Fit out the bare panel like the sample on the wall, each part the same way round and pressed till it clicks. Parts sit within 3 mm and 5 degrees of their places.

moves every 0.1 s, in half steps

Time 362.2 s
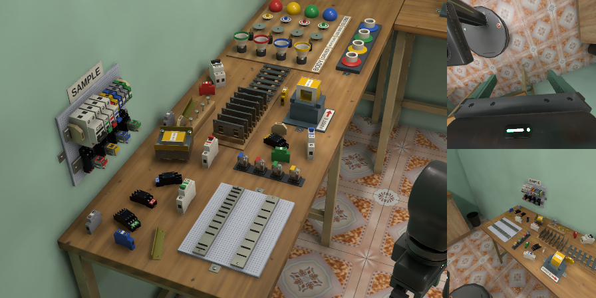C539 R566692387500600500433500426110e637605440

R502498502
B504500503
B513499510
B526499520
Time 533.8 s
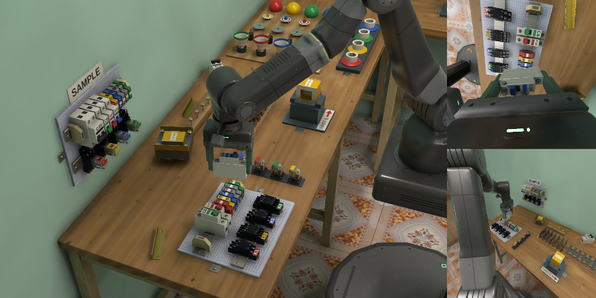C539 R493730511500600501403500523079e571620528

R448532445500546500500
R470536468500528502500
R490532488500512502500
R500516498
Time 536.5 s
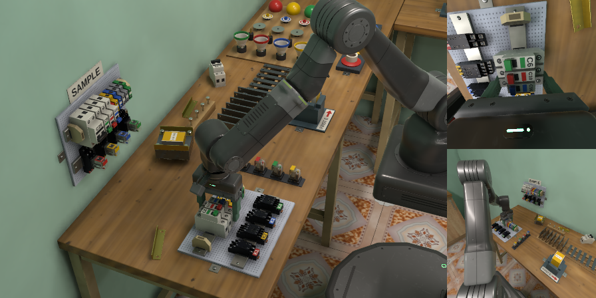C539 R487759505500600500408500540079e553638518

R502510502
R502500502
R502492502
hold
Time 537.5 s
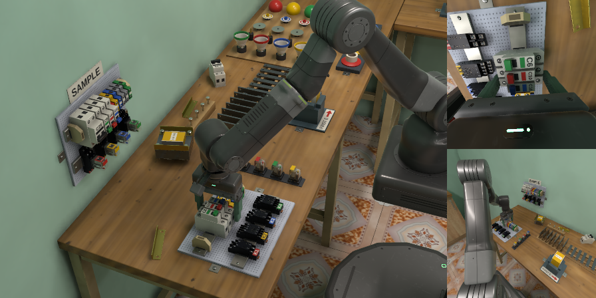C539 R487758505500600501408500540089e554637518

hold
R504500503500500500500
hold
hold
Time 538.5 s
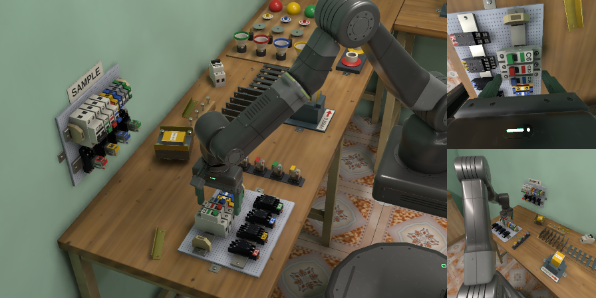C539 R488752506500600501408500539087e556634519

R518420552500502500460
R529438581500502500460
R534468598500502500460
R536488607
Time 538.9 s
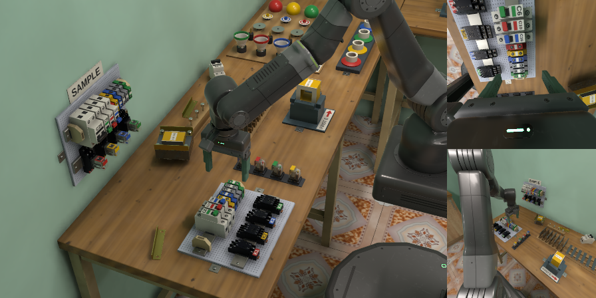C539 R493741525500600500409500541081e564624530

R536496607500502500500
R536500607500502500468
R536506607
R534520596
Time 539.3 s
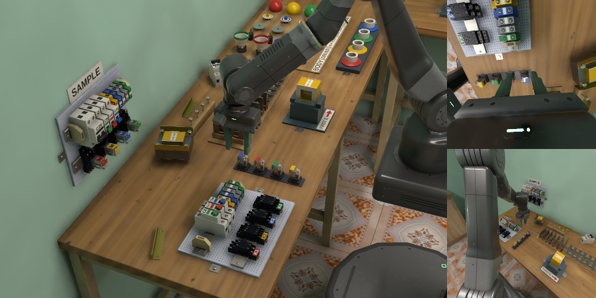C539 R500742546500600500409500542041e567620541

R527532579500502500500
R517536548
R508530520
R505516505
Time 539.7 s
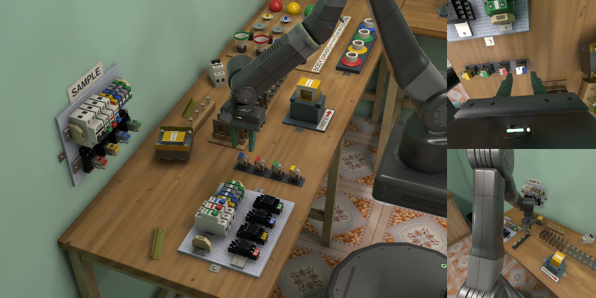C539 R503749557500600500409500542038e564621547

hold
hold
hold
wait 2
R500512500500498500500
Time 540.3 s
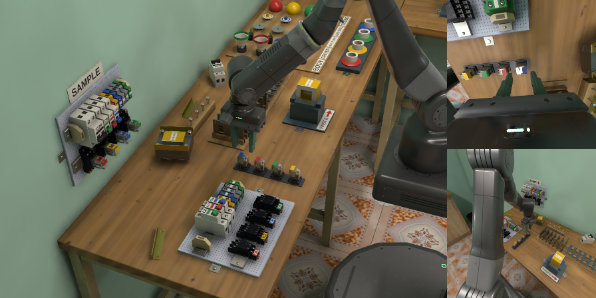C539 R503750558500600500409500542038e564622547

R500526498500496500500
R502536498500496500500
R502538500
R502532500
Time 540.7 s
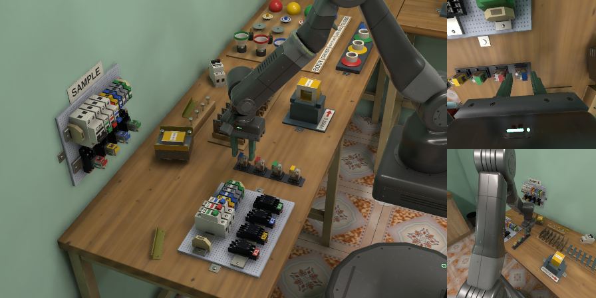C539 R503757557501600500408500540038e559625546

R502522500500500502462
R504510501
R504502501500500500500
R502500500
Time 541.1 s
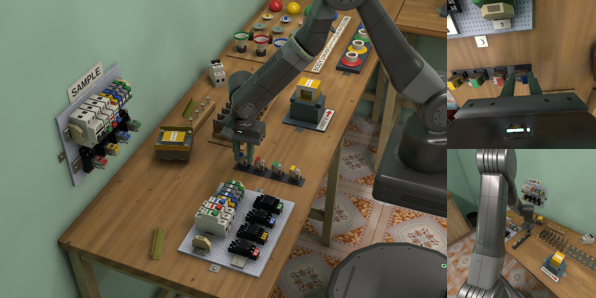C539 R503760557500600500408500540026e557627546

hold
hold
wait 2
R503472496
R504444489
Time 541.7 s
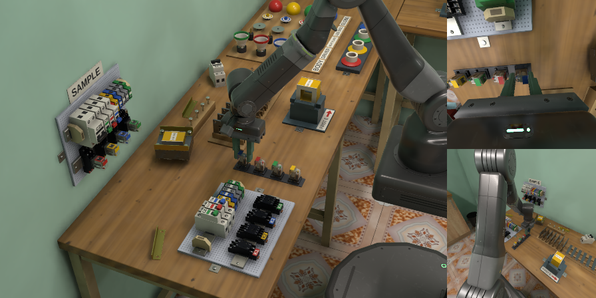C539 R503756557500600500408500540026e559626546

R508426457
R513424425
R518448398
R521478382
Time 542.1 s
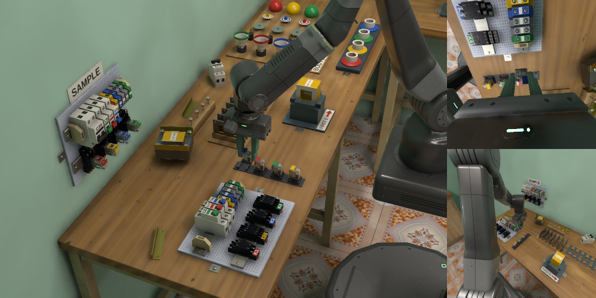C539 R506743538500600501408500540026e570618539

R522496376
R522500376
R521502380
R519506390
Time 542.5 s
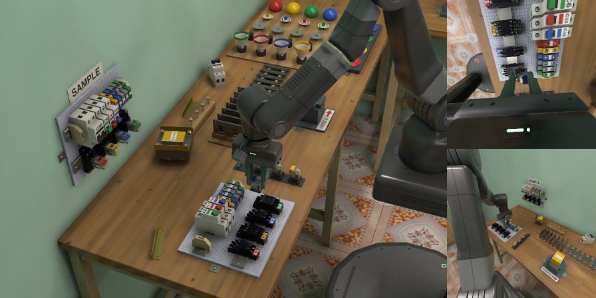C539 R511744511500600501408500540026e574618527

R513512421
R506516456
R503510482
hold
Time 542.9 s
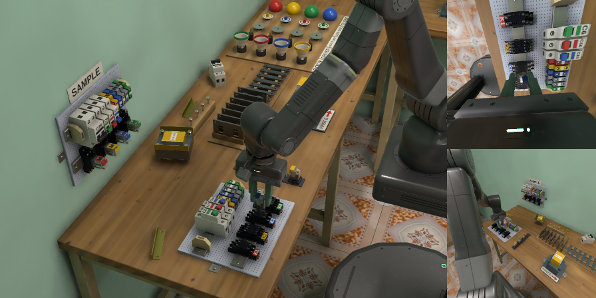C539 R513746502500600500408500540026e574621520

hold
hold
hold
R502510502
R502522502
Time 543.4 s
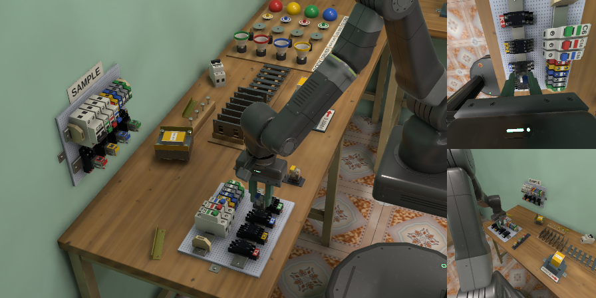C539 R513747502500600500408500540026e574621520

R500524500
R500518500
R502516502
R502516502
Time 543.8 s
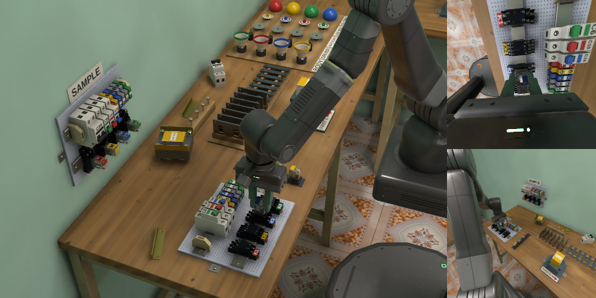C539 R513751502500600500408500540026e571623519

R502514502
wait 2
R502516502
R502520502
hold
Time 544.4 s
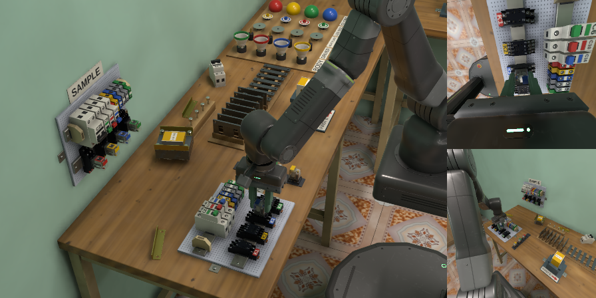C539 R513752502500600500408500540026e571623519

hold
hold
R502524502
R502532502
R502532502
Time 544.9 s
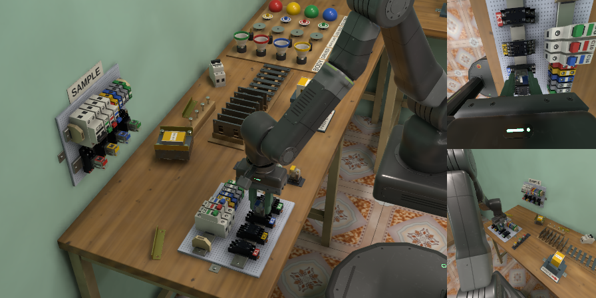C539 R513753502500600500408500540027e570624518

R502524502
R502518502
R502508502
R502500502
R502492502
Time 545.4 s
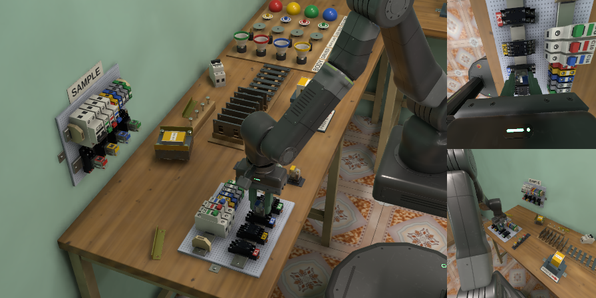C539 R513753502500600500408500540026e571623518

R502490502
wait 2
R502494502500500500510
R502496502500500500508
hold
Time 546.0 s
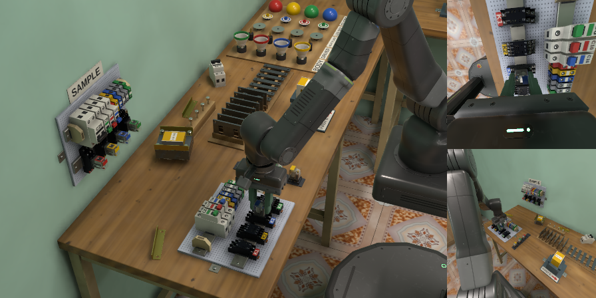C539 R513753502500600500408500540026e571623518

hold
hold
hold
hold
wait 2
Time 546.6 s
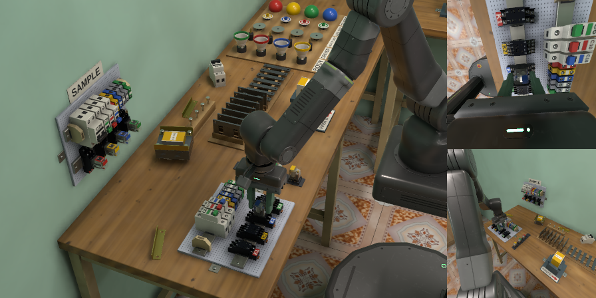C539 R513752502500600500408500540034e571623519

R505480505
R507458516500498500504
R517448546
R525452578500500500500
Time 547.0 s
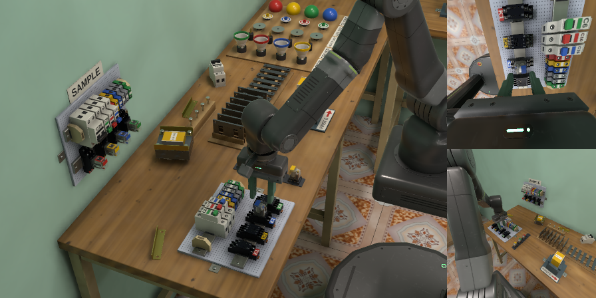C539 R514745507500600500408500539034e576619523

R532470598
R537488605
R536498607
R534504607
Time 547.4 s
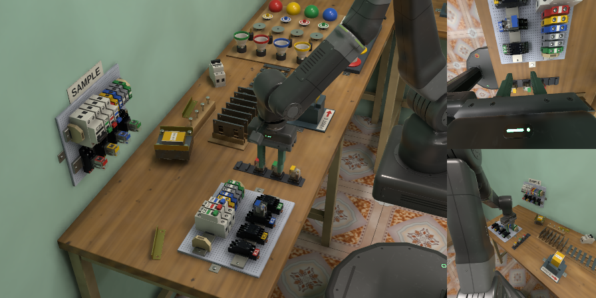C539 R521741529500600500408500540038e582613535

R532520596
R527534581
R517538550
R508530520
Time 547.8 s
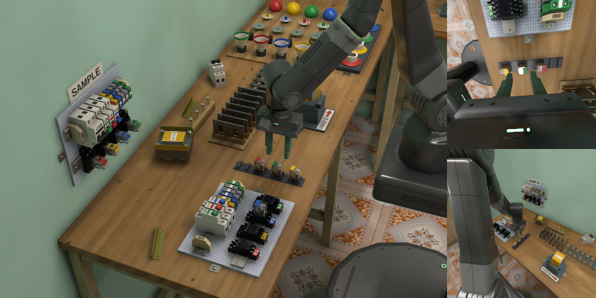C539 R526747547500600499408500540038e579613542

R503516505
hold
hold
hold
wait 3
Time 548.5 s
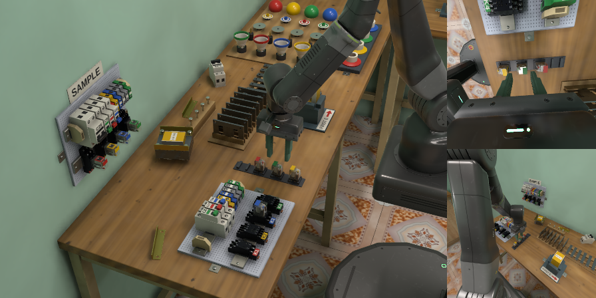C539 R526749547500600500408500540038e578614542

R500500500
hold
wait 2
R500512500
R498528500
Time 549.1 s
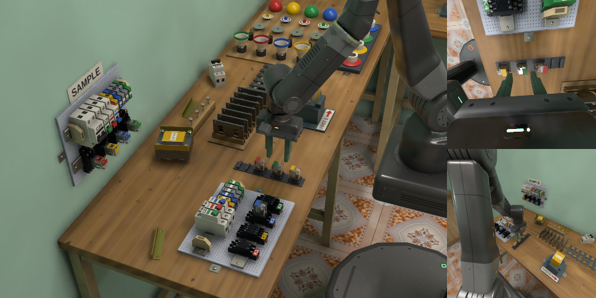C539 R526751547500600500408500540038e576615541

R500536500
R502538500
R502532500
R502522500500500500462
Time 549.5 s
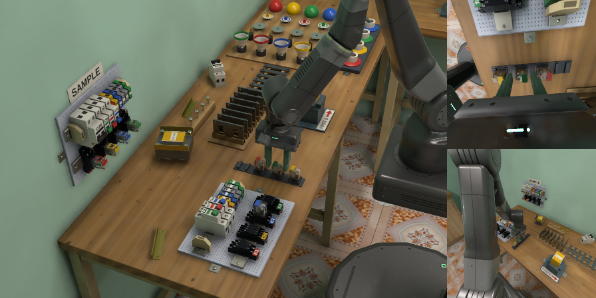C539 R526758547500600500408500540038e569619540

R502510500
R502502500
R502500500
hold
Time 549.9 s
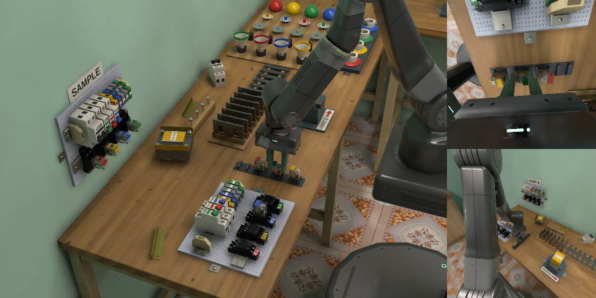C539 R526760547500600500408500540026e568620539

hold
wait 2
R502478498
R500454492
R494432470
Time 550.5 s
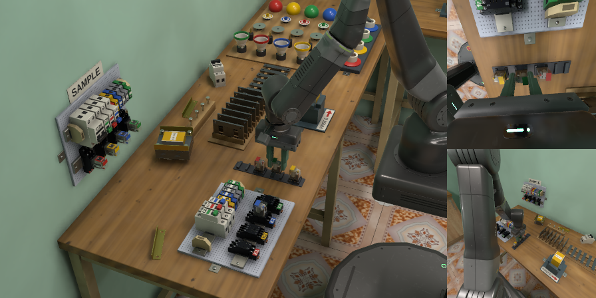C539 R526756546500600500408500540026e572617540

R486424444
R481442419
R476472402
R475496399
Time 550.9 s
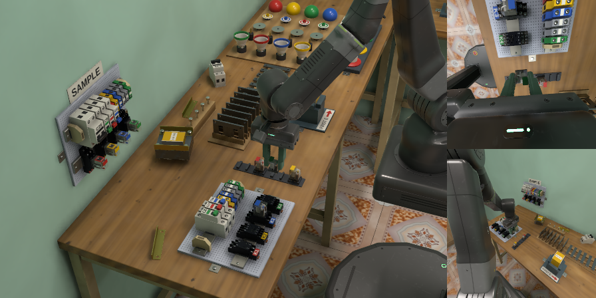C539 R522744532500600501408500540026e580614534

R477506410
R484512438
R492514466
R498510487
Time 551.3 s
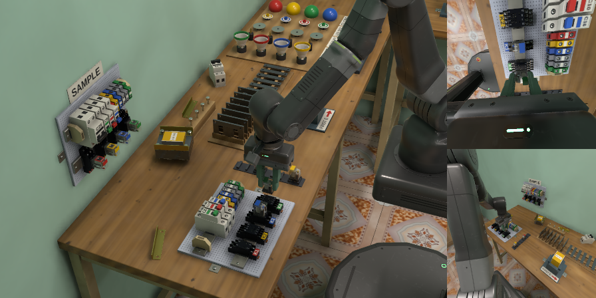C539 R518746514501600500408500540026e577617527

hold
hold
hold
hold
R502508500
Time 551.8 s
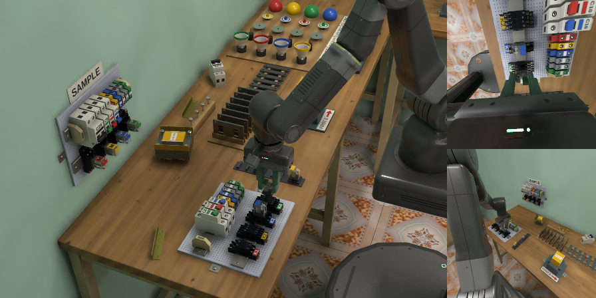C539 R518747514500600500408500540026e576617526

R504520501
R504522503
R502518502
R502514502
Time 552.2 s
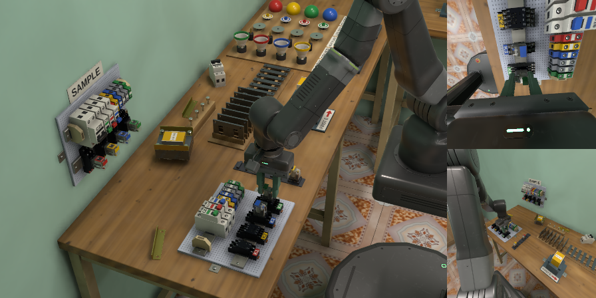C539 R518751514500600500408500540026e574619525

R502510500
R502506500
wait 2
R502510500
R502516502
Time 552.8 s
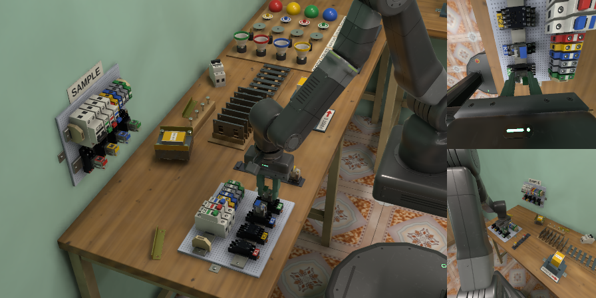C539 R518752514500600500408500540026e573620524

R502522502
R502528500
hold
hold
